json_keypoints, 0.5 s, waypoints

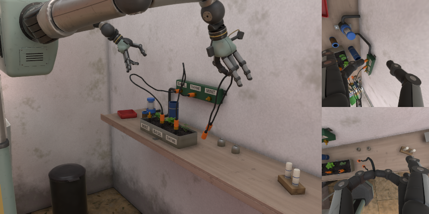R 619 -508 1177, 41 3 -91, -7 -100 -6, 0, tips 0 -11 129, 23 78 145, 0 6 132, -23 78 145. L 703 257 1163, 62 -43 -66, 76 11 64, 53, tips 0 36 145, 23 -98 133, 0 -34 146, -23 -98 133. Base. Camera -208 -1298 1349, 54 80 -25, 83 -56 1
{"right": {"points": [569.2, -511.5, 1286.0, 619.2, -497.9, 1177.3, 617.9, -517.8, 1176.0], "thumb": [0.0, -11.0, 129.5], "index": [23.0, 77.7, 145.3], "middle": [0.0, 5.8, 132.4], "ring": [-23.0, 78.0, 145.3]}, "left": {"points": [628.9, 307.9, 1242.0, 731.1, 260.7, 1186.7, 675.7, 252.4, 1139.8], "thumb": [0.0, 36.3, 145.1], "index": [23.0, -97.8, 133.4], "middle": [0.0, -34.4, 146.2], "ring": [-23.0, -97.8, 133.4]}, "base": [0.0, 0.0, 0.000]}

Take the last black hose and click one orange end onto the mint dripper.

{"right": {"points": [550.1, -496.8, 1281.0, 600.3, -483.5, 1172.3, 598.1, -503.3, 1170.8], "thumb": [0.0, -5.8, 126.4], "index": [23.0, 78.5, 144.8], "middle": [0.0, -4.4, 125.0], "ring": [-23.0, 77.8, 145.4]}, "left": {"points": [576.3, 316.2, 1224.2, 679.9, 277.3, 1165.1, 622.9, 258.4, 1123.0], "thumb": [0.0, 36.8, 145.1], "index": [23.0, -102.3, 128.7], "middle": [0.0, -34.7, 146.2], "ring": [-23.0, -102.3, 128.7]}, "base": [0.0, -0.1, 0.001]}
